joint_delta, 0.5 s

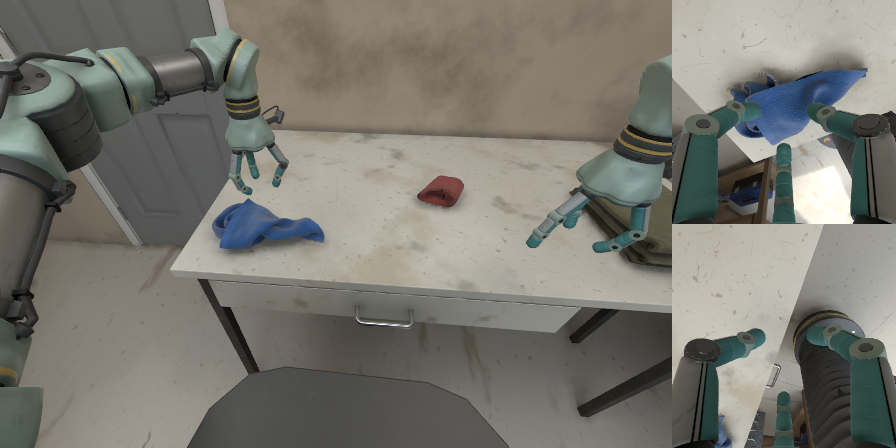R joints 113 56 -102 94 -117 118 9, 496 -360 934, 0 0 -100, -98 20 0, 81, tips 0 -30 146, 31 18 146, -70 40 147. L joints 109 26 -111 60 -103 107 -90, 624 233 915, 0 0 -100, 6 -100 0, 54, tips 0 35 147, 30 -18 147, -30 -18 147. Torso joints 229. Base. Head 6 42. Camera 109 8 1271, 74 8 -67, 10 -99 0

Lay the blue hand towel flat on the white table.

R500500500500500500500501t500500500i500500500m500500500 L505502478426503521412501t500500500i500500500m500500500 B500500500
